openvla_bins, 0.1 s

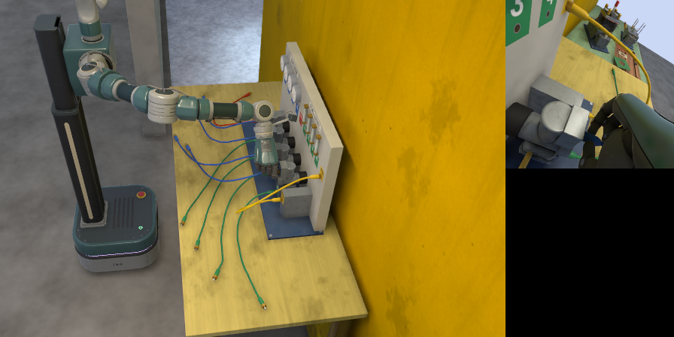R 70 21 1687, 10 72 68, 6 68 -73, 1, tips 17 35 106, 19 56 108, 7 46 62, -10 43 56, -22 42 50. Base. Camera 1295, 5 -73 -68

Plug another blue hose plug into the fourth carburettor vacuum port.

128 128 128 128 128 128 4 128 128 128 128 130 128 128 128 128 128 128 128 128 128 128 128 128 128
